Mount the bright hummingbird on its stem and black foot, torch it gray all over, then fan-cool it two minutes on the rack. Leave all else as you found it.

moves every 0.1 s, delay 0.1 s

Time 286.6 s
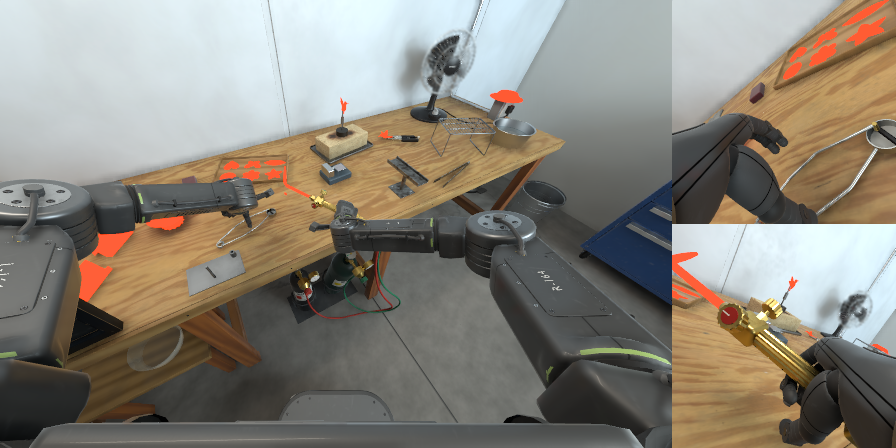C549 R498637375482588544526461588000t495520601i516528574m507529555r493526554l485524556e565581307 L422635373494600506573509432069t513502604i520420605m505420605r492466556l482467550e401559299 E500549

hold
hold
hold
hold
hold
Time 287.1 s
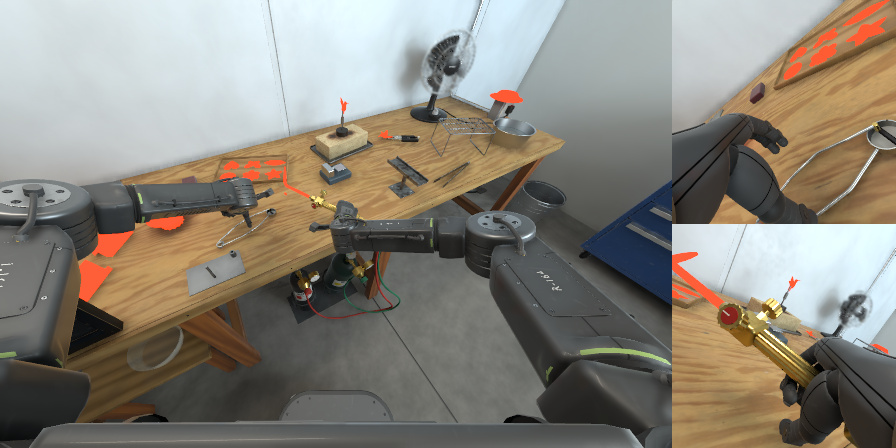C549 R498637375482588544526461588000t495520601i516528574m507529555r493526554l485524556e565581307 L422635373494600506573509432069t513502604i520420605m505420605r492466556l482467550e401559299 E500549

L501502499
L501506499
L501513499
L500517499
L500519499
L500518499
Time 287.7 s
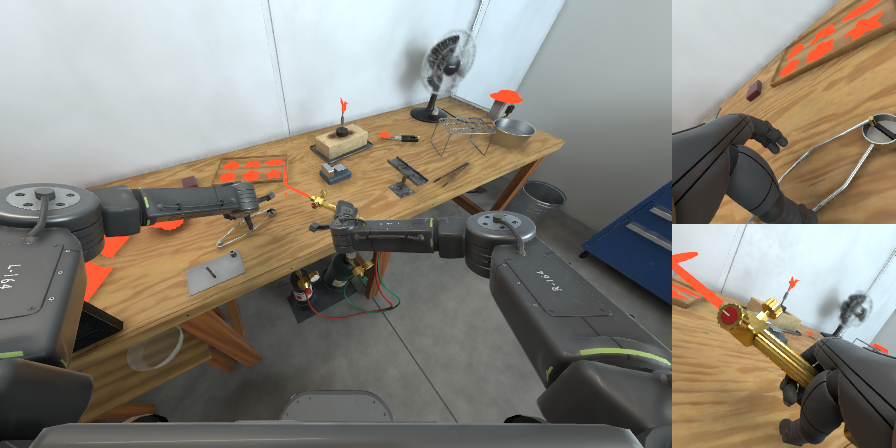C549 R498637375482588544526461588000t495520601i516528574m507529555r493526554l485524556e565581307 L422639373494600506573508432069t513502604i520420605m505420605r492466556l482467550e402561299 E500549

L501514499
L501511499
L501507499
L500505498
L500503498
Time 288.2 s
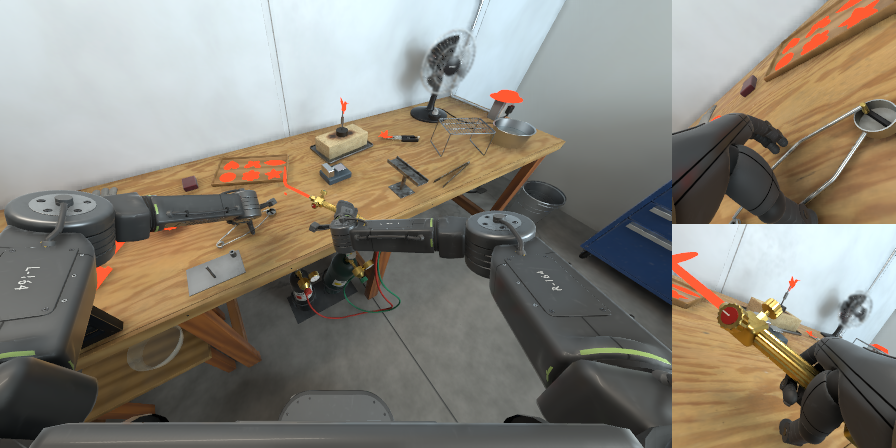C549 R498637375482588544526461588000t495520601i516528574m507529555r493526554l485524556e565581307 L422644373494600506572509432069t513502604i520420605m505420605r492466556l482467550e403565300 E500549

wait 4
L501499499
hold
hold
L501500499
hold
hold
L500493498
L500486498
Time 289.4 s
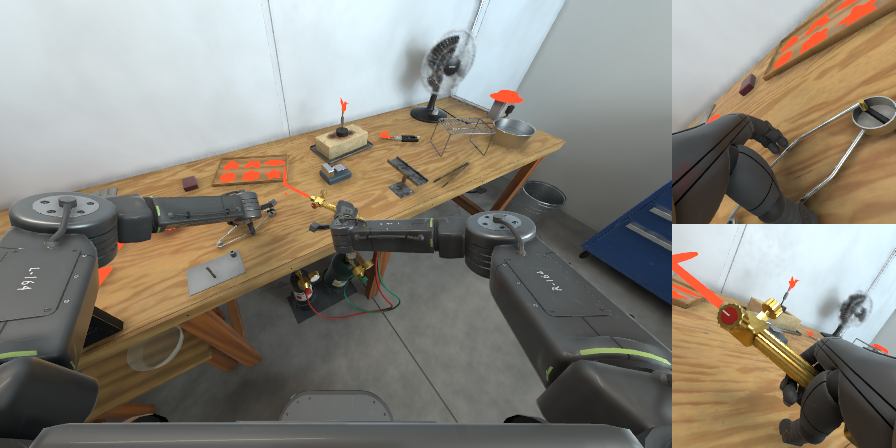C549 R498637375482588544526461588000t495520601i516528574m507529555r493526554l485524556e565581307 L421645373494600506573508432069t512502604i520420605m505420605r492466556l482467550e403566300 E500549

L500480499
L501478499
L501482499
hold
hold
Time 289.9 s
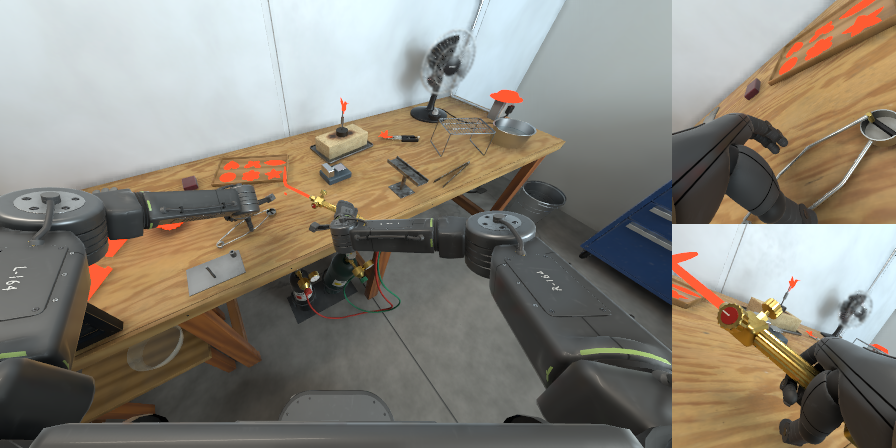C549 R498637375482588544526461588000t495520601i516528574m507529555r493526554l485524556e565581307 L422640373494600506573509432069t512501604i520420605m505420605r492466556l482467550e402563299 E500549

hold
hold
L501497498t500499500i500502500m500501500
L501488498t500493500i500508500m500506500e501494502
L502477499t500488500i500513500m500512500e499487500
L507467499500498498500t500488500i500513500m500512500e499482501
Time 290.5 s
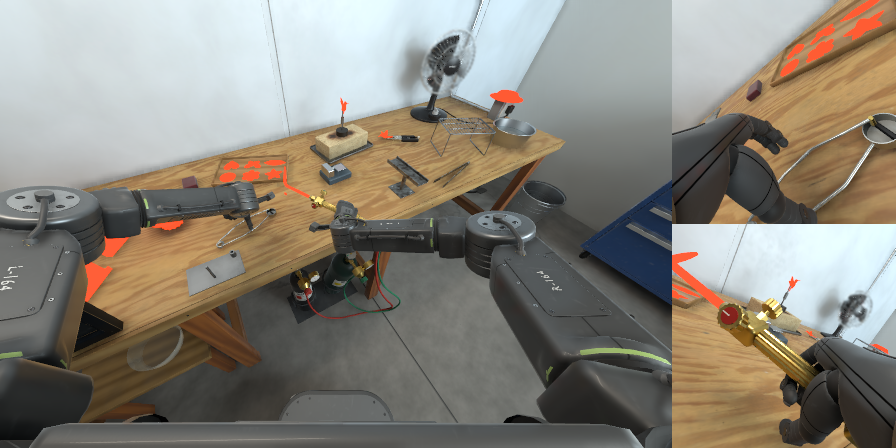C549 R498637375482588544526461588000t495520601i516528574m507529555r493526554l485524556e565581307 L422637373494600506573509432060t513497604i520426605m505424605r492466556l482467550e401560299 E500549

L515463498501495494500t500490500i500506500m500510500e500482501
Re499500500 L527468497501491489500t500496500i500504500m500505500e507481505
L537475497501489485500t500497500m500503500e512484508
L543481497501487483500t500498500i500502500e517482510
L546485496501486481500t501489498i500506499m500506498r500500498l500500498e518488511
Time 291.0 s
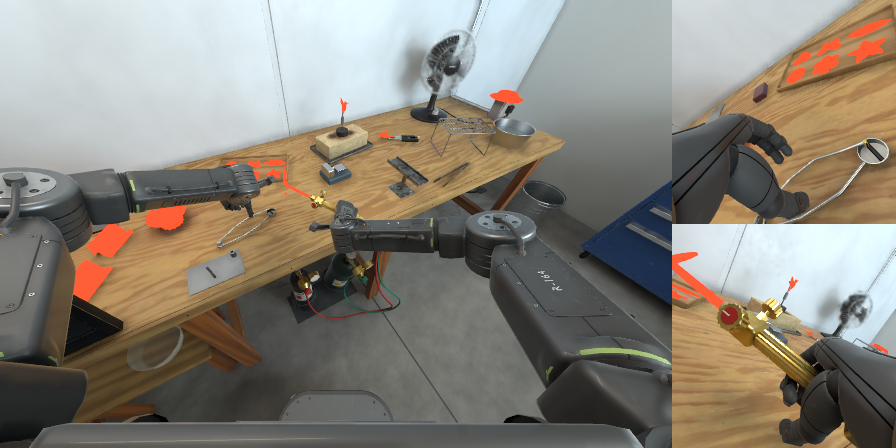C549 R498637375482588544526461588000t495520601i516528574m507529555r493526554l485524556e565581307 L428627373502600507578503437038t513487604i520436605m505436605r492466556l482467550e402555299 E500549

L547486496502485481500t500498500i500501500m500502500r500500499l500500499e518489510
L547487496501485480500t500502500i500499500m500499500r500500501e519488510
L547487496502485480500i500497501m500497501r500500501l500500501e519490510
L547487496501485480500
L547487496501485480500
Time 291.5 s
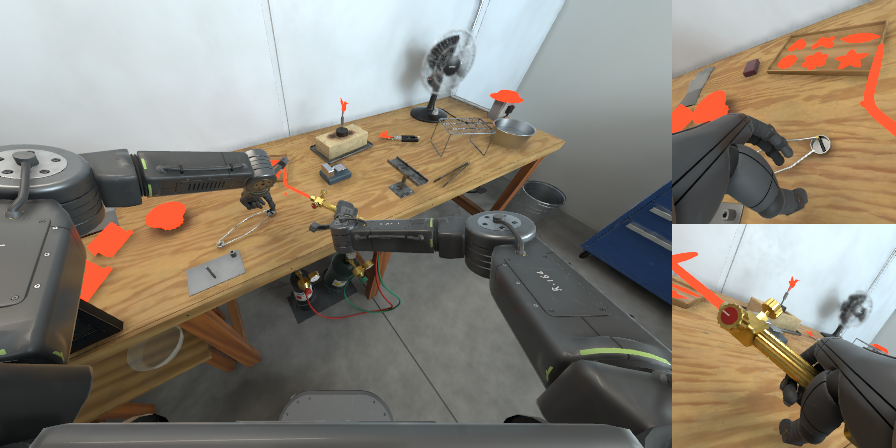C549 R498637375482588544526461588000t495520601i516528574m507529555r493526554l485524556e565581307 L446622372525596511587483453034t513484604i520437605m505437605r492466556l482467550e408549303 E500549

L548488496501486480500
L548488495502486481500
L547488495502486481500
L541490496502487483500e513503506
L532492496501490486500
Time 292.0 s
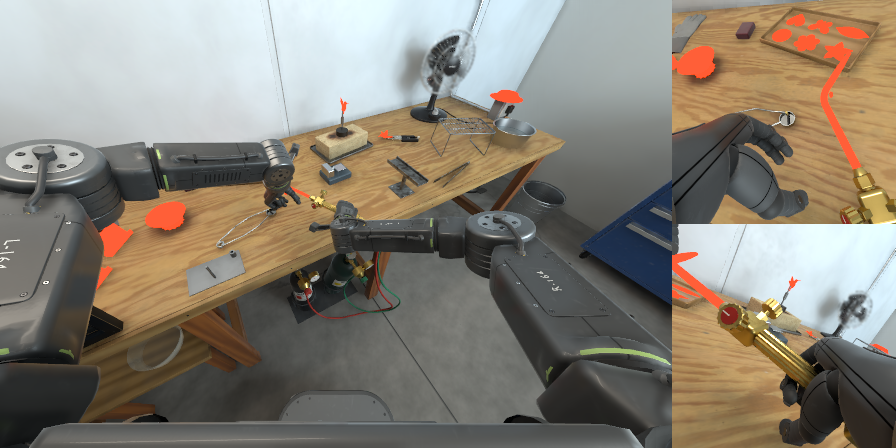C549 R498637375482588544526461588000t495520601i516528574m507529555r493526554l485524556e565581307 L465617372546586520587461469036t513485604i520436606m505437605r492466556l482467550e412550305 E500549

L521494497501494491500
hold
hold
hold
R500498499
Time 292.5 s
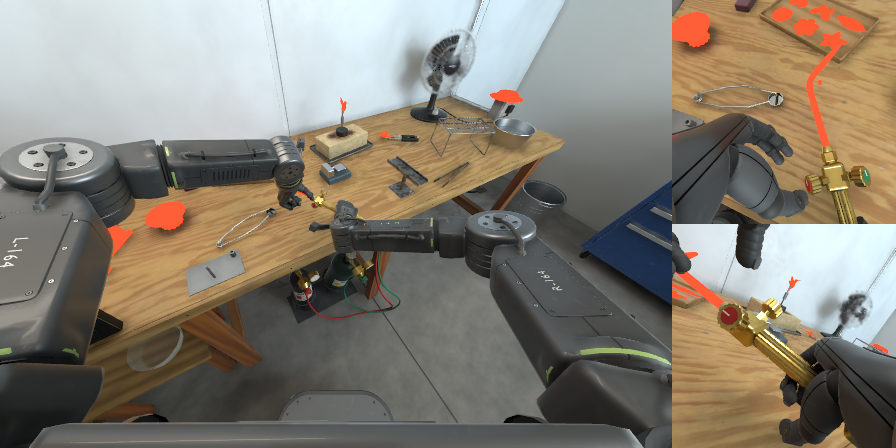C549 R497637375482588544526461588000t495520601i516528574m507529555r493526554l485524556e565581307 L474614371554580526584451477036t513485604i520436606m505437605r492466556l482467550e415550306 E500549

hold
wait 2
L506506502501499500500t500497500i500502500m500501500
L511512504t500492499i500505499m500504499r500500499l500500499
L514516505501499501500t500498500i500502500m500501500r500500499l501500500
L514516505t500501500i500499500r500500501
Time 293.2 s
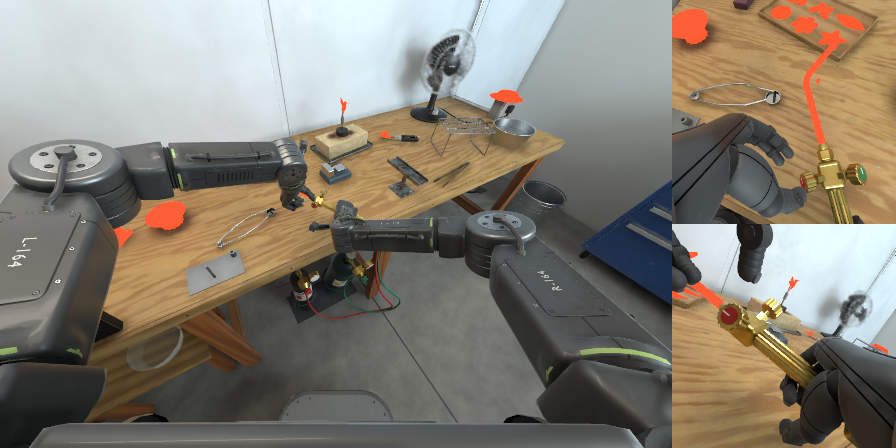C549 R497637376482588544526461588000t495520601i516528574m507529555r493526554l485524556e565581307 L476617372554580527584451477028t513480604i520440605m505439605r492466555l482467550e417552307 E500549

L512515504r500500501
L510513504
L507509502501500500500
L504505500
hold
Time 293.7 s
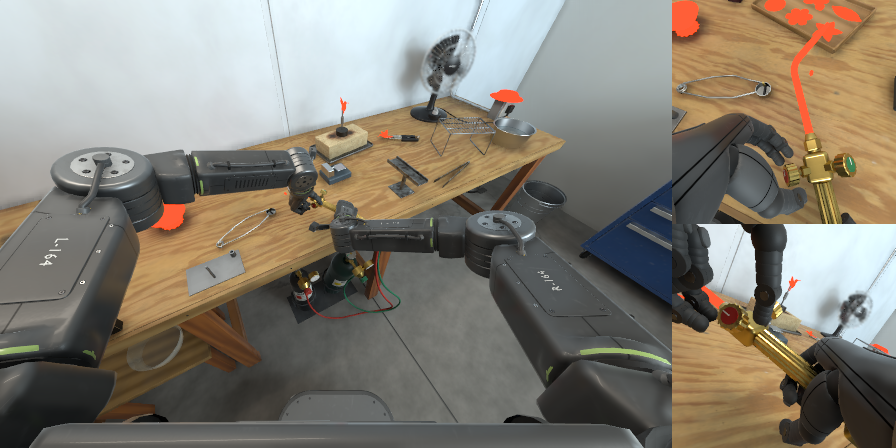C549 R497637375482588544526461588000t495520601i516528574m507529555r493526554l485524556e565581307 L480622374553580527584451477033t513483604i520438605m505438605r492466556l483467550e421555309 E500549

hold
hold
Lt500498501i500503500m500503500
Lt500496501i500505500m500505500
Lt500495500i500505500m500505500
Lt500494500i500505500m500505500
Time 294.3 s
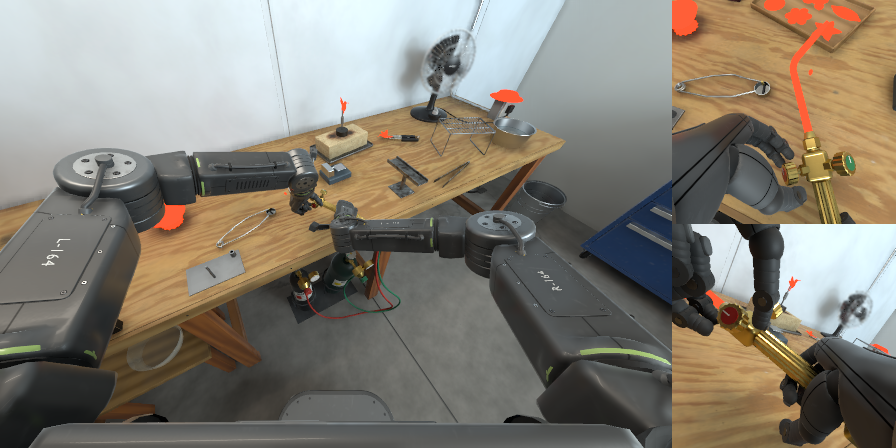C549 R497637375482588544526461588000t495520601i516528574m507529555r493526554l485524556e565581307 L480622374554580527584451477025t513480605i520442605m505442605r492466556l483467550e422555309 E500549

L500499499t500495500i500505500m500505500
Lt500496500i500505500m500505500
Lt500500499i500505500m500505500
Lt500501500i500501500m500505500
Lt501490497i499504498m500503498r500500499
Lt503474491i498511496m499509495r500500498l500500498
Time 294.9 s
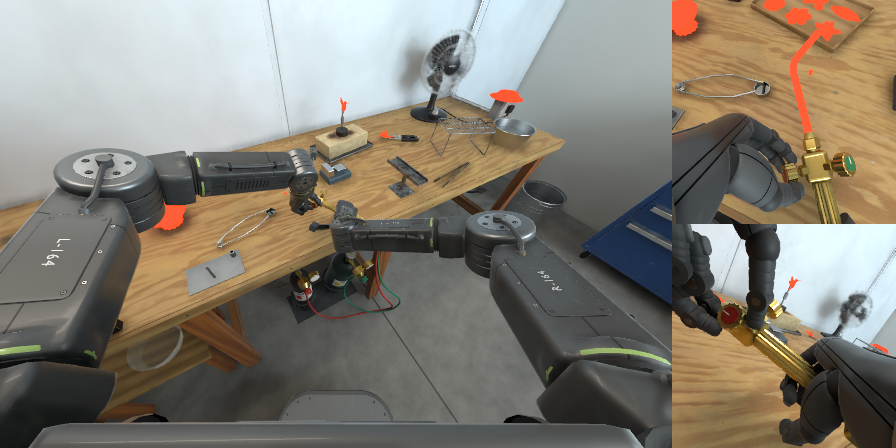C549 R497637375482588544526461588000t495520601i516528574m507529555r493526554l485524556e565581307 L480622374554580527584451477017t512478605i520447606m505448606r492466556l483467550e422555309 E500549

Lt504465484i497516494m499514492r500500497
Li498516493l500500498
Lt505466483i498517493m499516491r500500498l500500498
Lt506464480i497517492m499518490r500500498
Lt506465481i496515494r500500498l501500498
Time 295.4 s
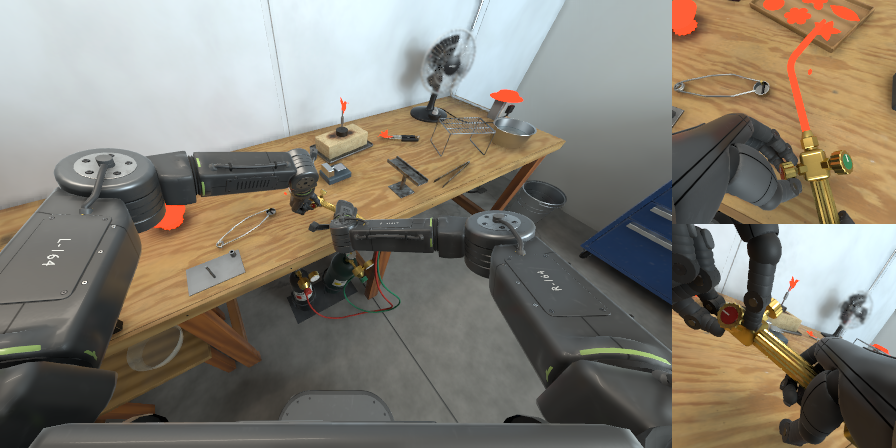C549 R497637375482588544525461588000t495520601i516528574m507529555r493526554l485524556e565581307 L480622374554580527584451477011t512473604i521451604m505448605r492466553l482467548e422555309 E500549

Li496515493r500500498
Li497516493r500500498l500500498
hold
Lr500500498l500500498
hold
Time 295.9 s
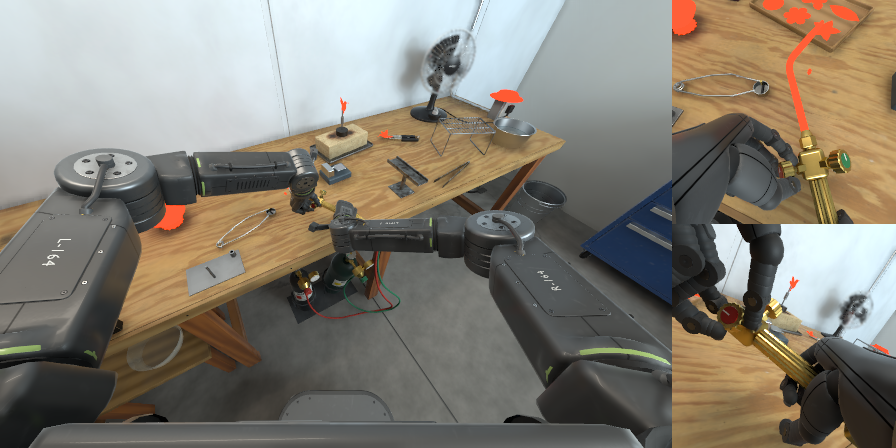C549 R497637375482588544525461589000t495520601i516528574m507529555r493526554l485524556e565581307 L480622374554580527584451476009t512472604i521450605m501450605r492466549l482467544e422555309 E500549

hold
L498499499497497496500
L498500499495495491500t505466482i496517493m503517490r500499499l500499500
L497500499493494487500
L496500499492493485500
L497500499491493484500
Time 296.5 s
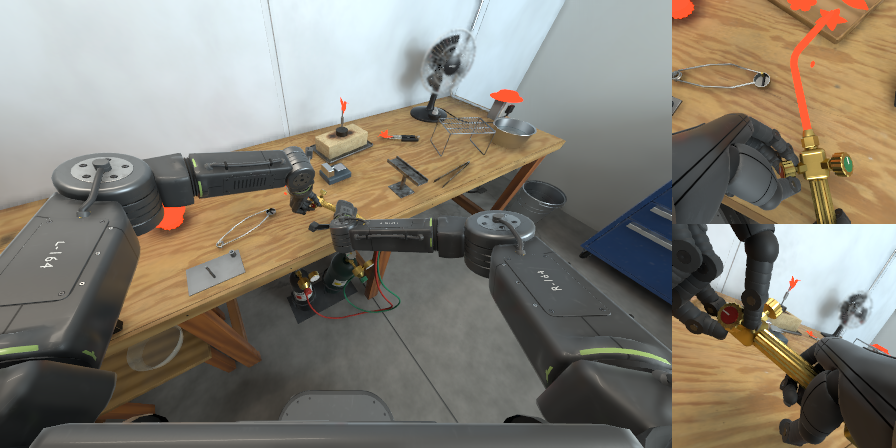C549 R497637375482588544525461588000t495520601i516528574m507529555r493526554l485524556e565581307 L480622374560576526580443482010t512472604i521451605m505449605r492466548l482466543e420556309 E500549

L497500499491493483500
L497500499491492483500e492510497
L497500499492492483500t508465481m499517490r499499499l500499499
L497500498492492483500
L497500498491493483500
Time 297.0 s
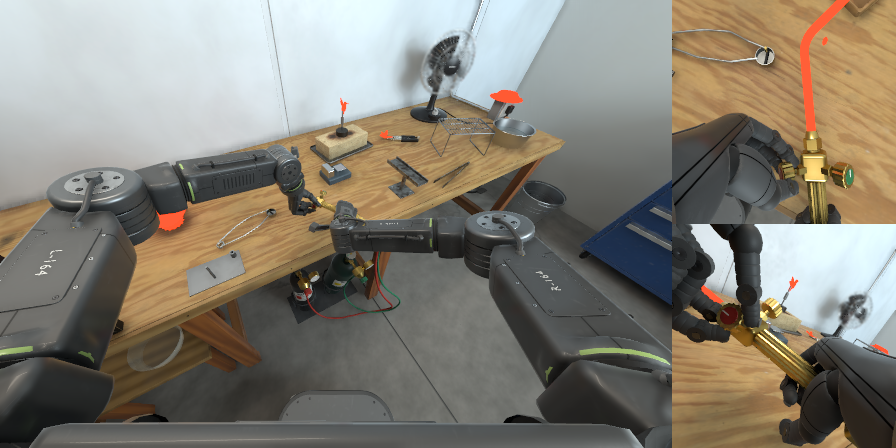C549 R497638375482588544525461588000t495520601i516528574m507529555r493526554l485524556e565582307 L480623374573564524567426497009t509473604i521453604m503450604r491465547l482465543e416561307 E500549

L498501498491493483500
L498500498491493483500
L498500498491493483500t512465481i496514493m503516491r500499500
L498500498491493483500
L498500498491493483500
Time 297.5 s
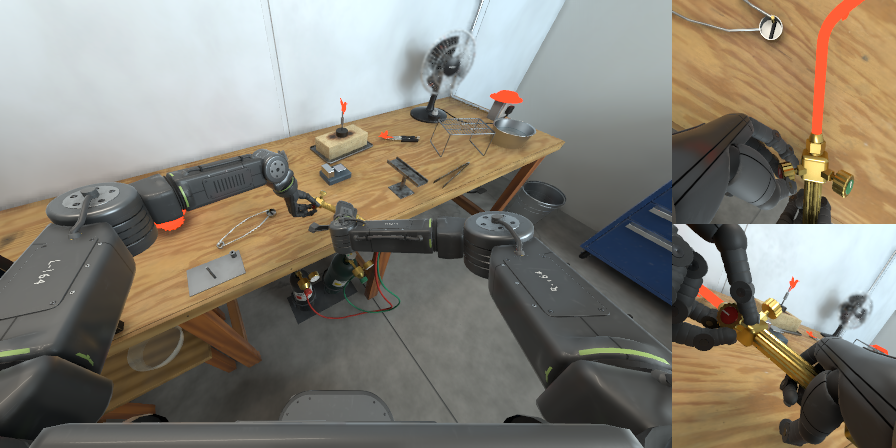C549 R497638375482588544525461588000t495520601i516528574m507529555r493526554l485524556e565582307 L480624374583550525549414511006t507471603i521453604m503451604r491464547l482465543e413566305 E500549

L498500498491493483500
L498500498491493483500
L498500497491493483500t514465480i496514494m500516490
L498500497491493482500
L498500497491493482500t515465479i494514493
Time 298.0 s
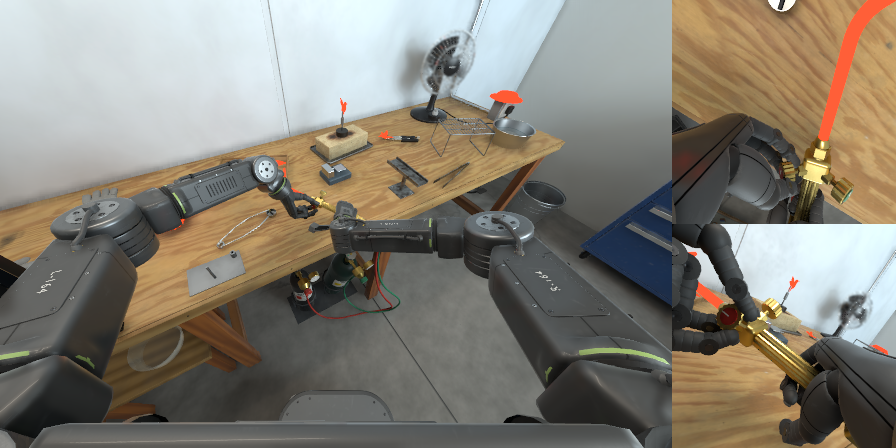C549 R497638375482588544525461588000t495520601i516528574m507529555r493526554l485524556e565582307 L480624374590534529526407527007t508472604i525455603m507450604r491464547l482465543e411573303 E500549

L498500498491493482500i492515492m497516491
L498500498492493482500
L499501498492493482500t515465479m498518490
L500501497492493483500t517465479i496514494m503519489
Rt497501499i500498497r500503497 L500501497493495488500i498512495m503520488
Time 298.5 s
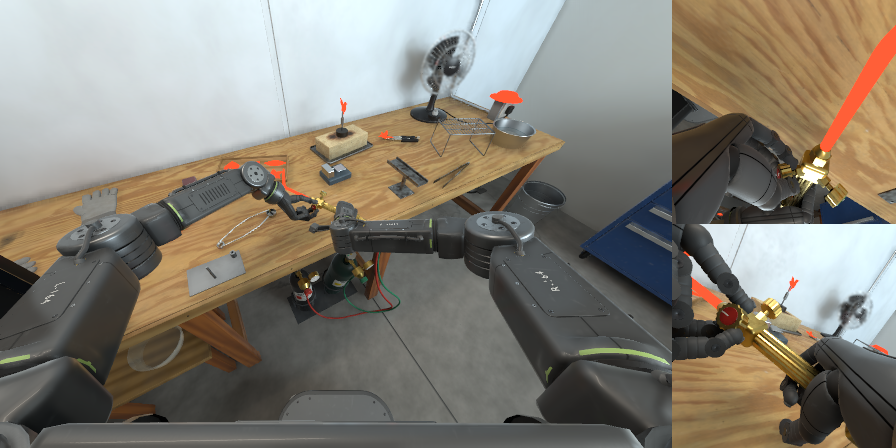C549 R498638375482588544525461588000t495520601i516528573m506528554r492526554l485524556e565582307 L480624375592518534505407537009t510473604i519454603m503448605r491464547l482465543e410578301 E500549

Ri500498496m501503498 Li499511496m499520488
Ri499498496m501503498 Lt503470483i502508497
Ri499498495m501503498 Lt501471483i500510495
Rr498504500
Ri500498495r498505501 Lt499471483i499511495
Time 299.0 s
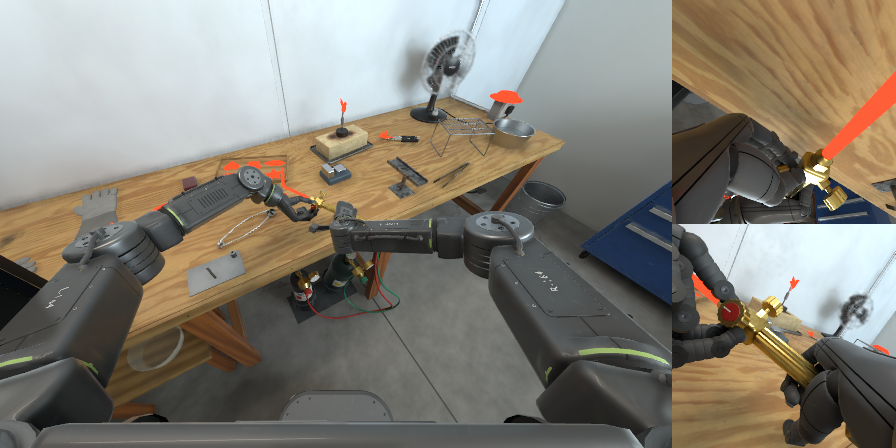C549 R497638375482588544525461589000t492521600i516527570m507528553r493526553l485524555e565582307 L480624374592512536496409541004t520468603i518454603m506450605r491464547l482465543e410581299 E500549

L499499498t498478490i499508497m498514492
Lt499492497i499503499m499505498
Lt501500500i499499500m501500500
Lt501501500i500498500m501499500
Lt501501499i500498500m500499499
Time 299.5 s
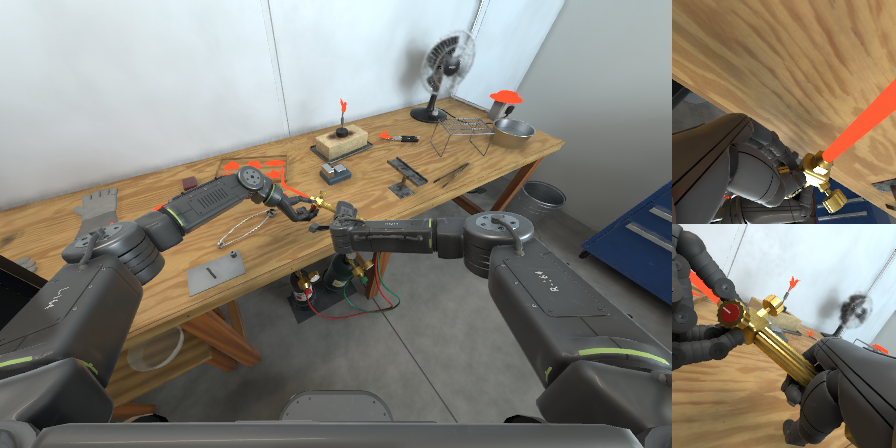C549 R497638375482588544525461588000t492521600i516527569m508528553r492526554l484525556e565582307 L480624374592512536496409541008t520471603i519453603m507448606r491464547l482465543e410581299 E500549

Lt501501499i500498500m500499499
Lt500505500i500493501m500495500r500501501l500501501
Lt496513501i501486502m499489500r500502503
Lt494519501i501481502m499485500r500501505l501502504
Lt494519501i501480501m499484500r500501504
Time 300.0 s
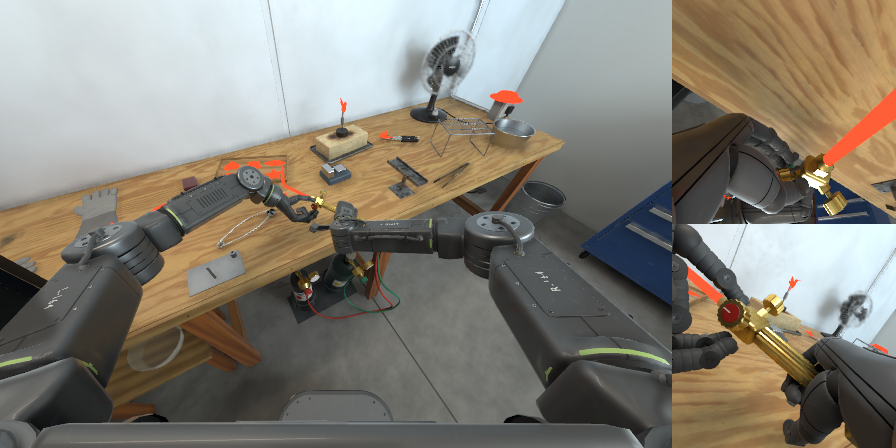C549 R497638376482588544526461588000t492521600i516527569m508529553r492526554l484525556e565582307 L479624374592512536496409541027t518480604i519442605m506439605r491466549l481466544e409581299 E500549

Lt496518501i500480500m500483500
Li500488500r500500502l500500501
Lt499506500m500494500l500500501
Lr500500502l500500501
L500499498l500500501
L499498497r500500502l500500501
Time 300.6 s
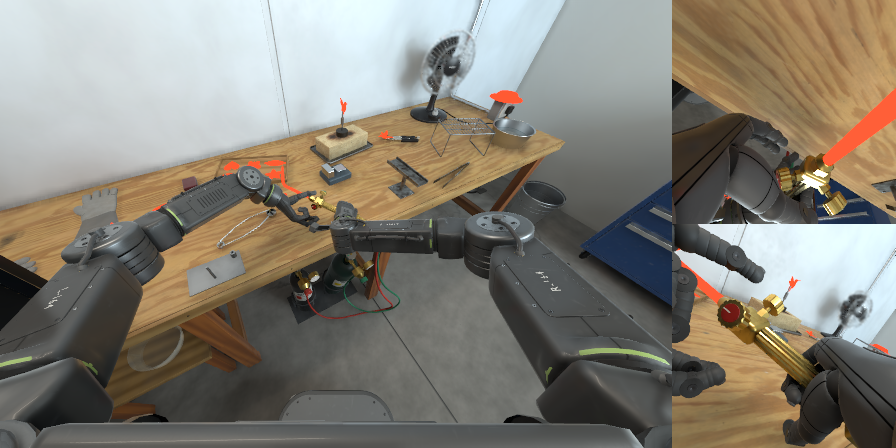C549 R497638375482588544526461588000t492521600i516527569m508529553r492526554l484525556e565582307 L479624374592512536496409541069t513501605i520420606m506420605r491466554l482467548e409581299 E500549

L496498496l500500501
L491497495l501500501
L485496493l501500501e489496496
L479492494502503503500l500500501
L477487495503506507500l500500501
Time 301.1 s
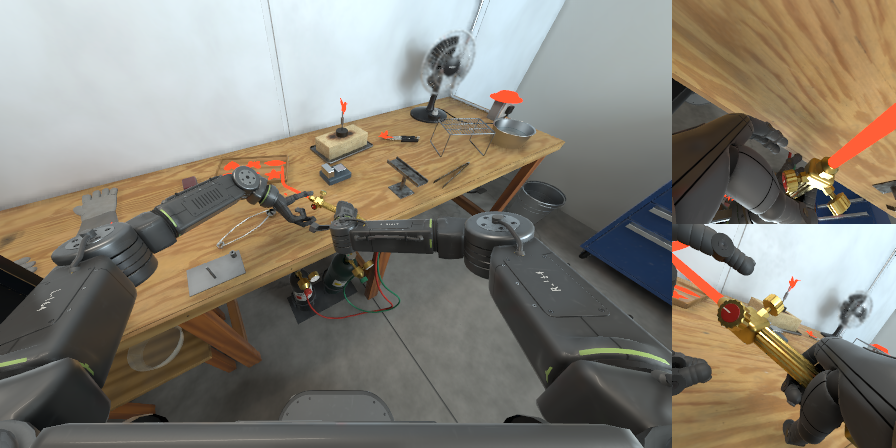C549 R497638375482588544526461588000t492521600i516527569m508529553r492526554l484525556e565582307 L476623373592513536497409541069t513501605i520420606m506420605r491466555l482467549e406580298 E500549

L476482498505510512500
L477479500506513516500
L477477502507514518500
L478475503507515519500
R500499498 L478474503507515519500e506470509
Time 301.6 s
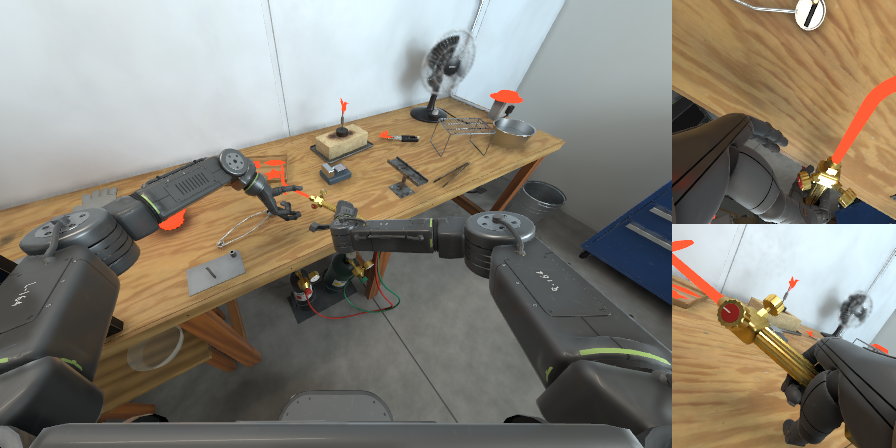C549 R497638376482588544526461588000t492521600i516527569m508529553r492526554l484525556e565582307 L467617373593526525517408534069t513501605i520420606m506420605r491466555l482467550e404573299 E500549

L478475503508515519500e506466509
L476478503508515519500e507465509
L472483503508515519500e505467505
L466490502507515519500e504471504
L459497502507514519500e504473502
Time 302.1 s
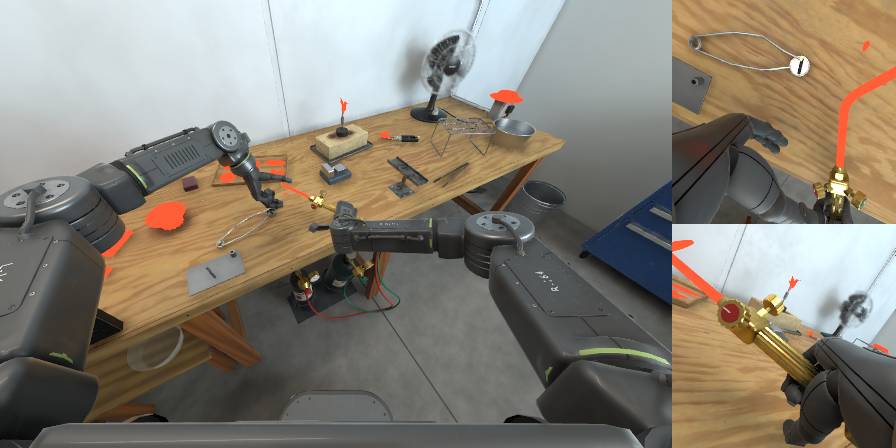C549 R497638375482588544526461588000t492521600i516527569m508529553r492526554l484525556e565582307 L456609374587549509547414517069t513501605i520420606m506420605r491466555l482467550e405558302 E500549

L454502501507514519500e502476502
R501498498 L452506501507515519500e502478500
R502497497 L452507501508515519500e500484500
R502496496500499499500 L455508501508515519500e499489499
R502496495 L463509499508515519500
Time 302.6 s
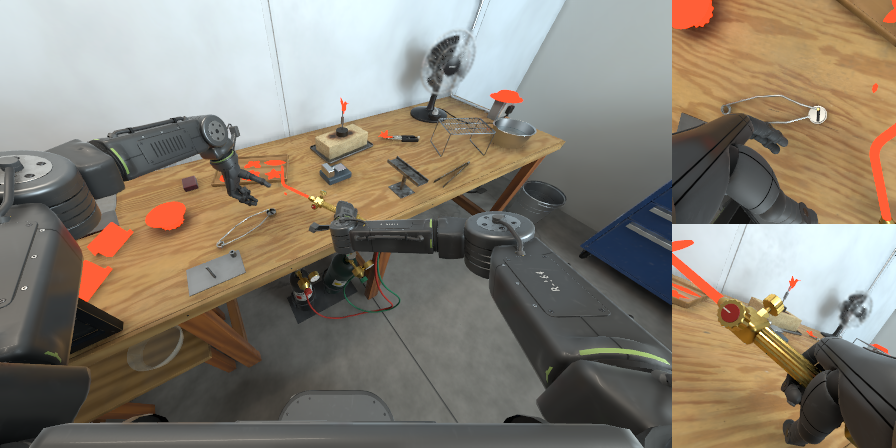C549 R498638375482588544526461588000t492521600i516527569m508529553r492526554l484525556e565582307 L440612375575567500567425500069t513501605i520420606m506420605r491466555l482467550e405551301 E500549

R502496495499497498500 L473512498507515519500
R503496495498495496500 L482513498507515519500
R503496495496492494500 L489515498507514519500
R503496494496490493500 L493516498508514519500
R503495493495489493500 L494516497508515519500
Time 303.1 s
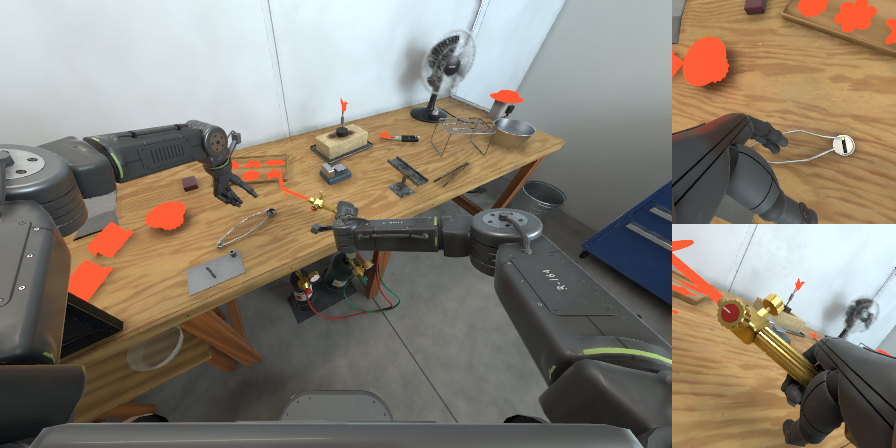C549 R498637374483590541518462591000t492521600i516527569m508529553r492526554l484525556e567580307 L430617374555583494581445479069t513501605i520420606m506420605r491466555l482467550e404549300 E500549

R504494493495489493500e507485503 L494516497508515519500
R504494492495489492500e506485503 L495515497508515519500
R504493492495489492500e506483503 L495516497508515519500
R504494491495489492500e507484502 L495516497508515519500e502505502
R505493492495489493500e507484502 L495517497507515519500e501510502
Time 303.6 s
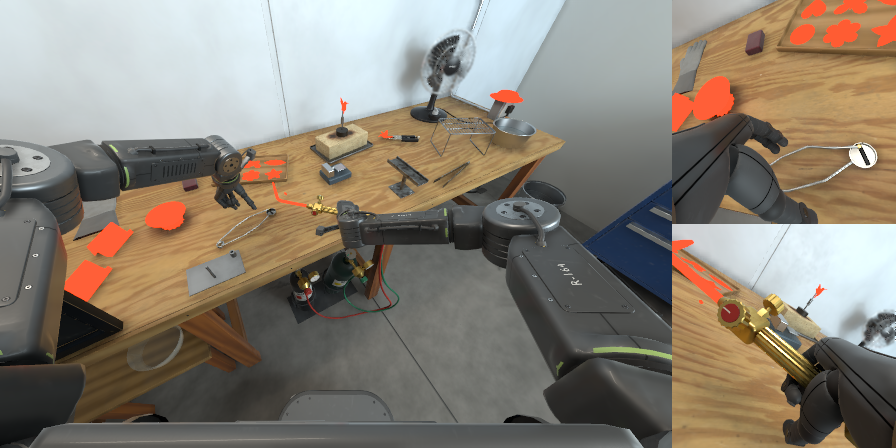C549 R500636371488594533500467594000t492521600i516527569m508529553r492526554l484525556e571574308 L426625374529596495585472456069t513501605i520420606m506420605r491466555l482467550e404548300 E500549

R504494491495489493500e506485501 L495517497508515519500e502512502
R504494492495489492500e505485501 L495517496508515519500e501513501
R503495492496489492500e503485502 L495517497508515518500e499514501
R504497493496490493500 L496518496507514518500
R503499493496492494500 L497519497507513516500
